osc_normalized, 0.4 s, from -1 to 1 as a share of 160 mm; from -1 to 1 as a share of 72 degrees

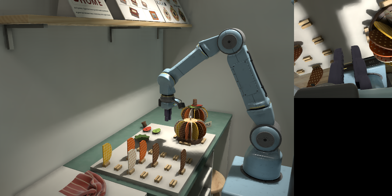R 497 5 165, -1 0 -100, -18 -98 0, 13. Base. Camera 47 1084 581, 45 -86 -26, -89 -46 0

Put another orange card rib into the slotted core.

[0.098, 0.550, -0.001, 0.003, -0.005, 0.667, 0.64, 0.000, 0.000, 0.000]
